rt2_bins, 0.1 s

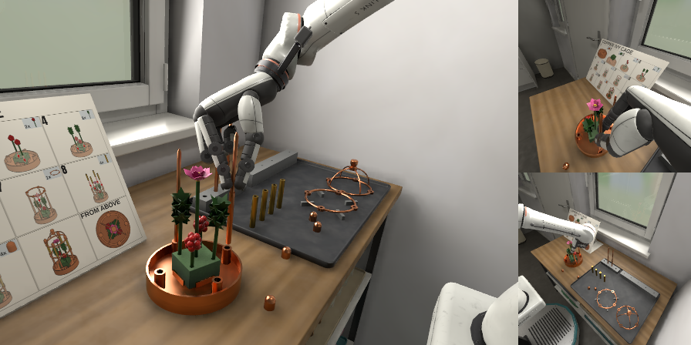R 536 15 178, -36 35 -86, 81 58 -10, 0, tips 21 49 177, 25 70 177, 9 64 89, -14 61 80, -31 60 73. Base. Camera 228 486 412, 44 -82 -36, -86 -50 11

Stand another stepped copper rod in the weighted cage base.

0 128 128 127 128 128 128 255 128 128 128 128 128 128 128 128 128 128 128 128 128 128 128 128 128 128
